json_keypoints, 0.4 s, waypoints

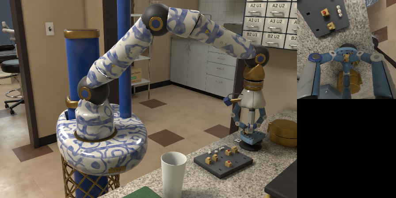R 332 471 68, 0 4 -100, -82 57 3, 14, tips 0 -16 132, 13 8 132, -12 7 133. Base. Camera 995 -148 463, -88 34 -32, 35 94 1
{"arm": {"points": [332.3, 466.0, 188.3, 345.8, 460.9, 68.0, 317.8, 480.3, 68.8], "thumb": [0.0, -15.8, 132.1], "index": [13.3, 7.7, 132.3], "middle": [-12.1, 6.8, 132.5]}, "base": [0.0, 0.0, 0.000]}

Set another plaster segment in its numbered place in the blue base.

{"arm": {"points": [330.1, 466.5, 186.8, 338.0, 465.5, 66.7, 321.5, 476.9, 67.2], "thumb": [0.0, -14.2, 131.1], "index": [10.3, 6.0, 130.3], "middle": [-9.2, 5.2, 130.5]}, "base": [0.2, 0.3, 0.000]}
